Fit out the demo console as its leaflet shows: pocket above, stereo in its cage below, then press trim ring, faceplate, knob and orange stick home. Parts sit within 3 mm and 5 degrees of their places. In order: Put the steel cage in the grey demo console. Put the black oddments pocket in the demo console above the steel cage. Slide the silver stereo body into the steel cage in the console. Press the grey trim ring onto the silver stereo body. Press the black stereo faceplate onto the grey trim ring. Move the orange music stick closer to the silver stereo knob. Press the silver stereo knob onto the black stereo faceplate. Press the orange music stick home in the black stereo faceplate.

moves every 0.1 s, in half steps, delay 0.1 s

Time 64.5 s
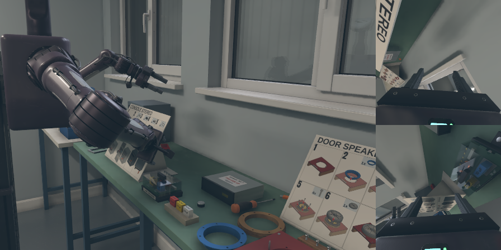C512 R478589530516547587467586460083e458531399 L478535622588547505527442577077e354541626

R551530453484484473500 L567498402555546518503e626492508
R559528454482482471500 L569504396557548518500e620470506
R563526458480480471503 L567514394557550518500e608452503
R565522462478480470500 L565524398555550516500e598442497
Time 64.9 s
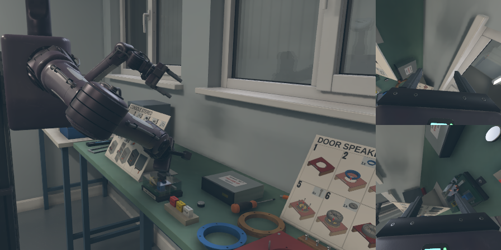C512 R491595521515555582493583445083e458527397 L493536600581558498556423531080e380535627

R565520464478480470500 L563534402551550515500e597454484
R568516470478478472494 L558544406547548513500e592462474
R572512475476478472500 L556554408545548513500e591474462
R574508479476478474500 L554564411543548513500e587486454
